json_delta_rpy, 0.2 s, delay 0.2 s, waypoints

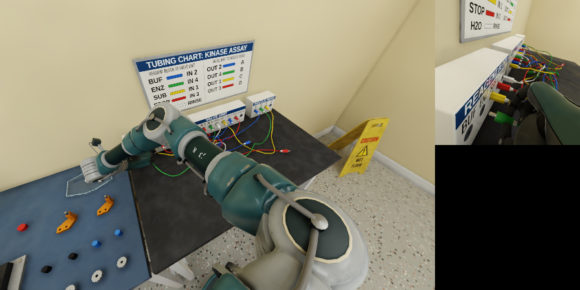R 642 -208 34, 34 -38 -86, -36 -90 26, 1, tips 18 35 106, 20 57 107, 6 45 63, -10 44 56, -22 42 50. Base. Head -49 46. Camera 108 -63 595, 45 -52 -72, -76 -65 0

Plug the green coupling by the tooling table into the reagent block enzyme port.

{"arm": {"position": {"x": 0.5, "y": 0.4, "z": -0.4}, "rotation": {"roll": 0.0, "pitch": 0.0, "yaw": 0.2}, "grip": 0.00, "thumb": {"thumb_x": 1.5, "thumb_y": 10.2, "thumb_z": -5.1}, "index": {"index_x": 0.8, "index_y": -8.8, "index_z": -4.9}, "middle": {"middle_x": 0.0, "middle_y": 0.0, "middle_z": -0.6}, "ring": {"ring_x": -0.4, "ring_y": -0.9, "ring_z": -0.3}, "little": {"little_x": -0.2, "little_y": 0.2, "little_z": -0.3}}, "base": {"forward": 0.5, "left": -0.2, "turn_left": 0.0}, "head": {"pan": 0.9, "tilt": 0.0}}
